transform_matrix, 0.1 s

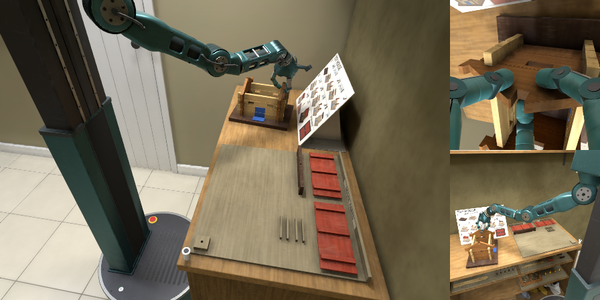R 554 491 165, 6 33 -94, -62 -73 -30, 26, tips 0 -22 152, 18 11 152, -18 11 151. Base. Camera 481 -676 704, -13 77 -62, 99 17 0
matrix: 0.783 -0.619 0.064 0.554 -0.601 -0.726 0.334 0.491 -0.161 -0.300 -0.940 0.165; gripper: 0.026; thumb: 0.000 -0.022 0.152; index: 0.018 0.011 0.152; middle: -0.018 0.011 0.151
base: 0.000 0.000 0.000

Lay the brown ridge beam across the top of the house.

matrix: 0.783 -0.619 0.064 0.554 -0.601 -0.726 0.335 0.491 -0.160 -0.300 -0.940 0.168; gripper: 0.029; thumb: 0.000 -0.024 0.152; index: 0.020 0.012 0.152; middle: -0.019 0.012 0.152
